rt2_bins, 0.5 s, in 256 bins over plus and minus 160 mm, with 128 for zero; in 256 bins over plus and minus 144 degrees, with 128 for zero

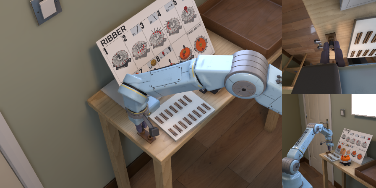R 622 331 799, 0 0 -100, 1 -100 0, 12. Camera 4 796 1887, 51 -40 -77, -69 -72 -8

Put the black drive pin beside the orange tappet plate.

0 128 127 149 128 128 128 255
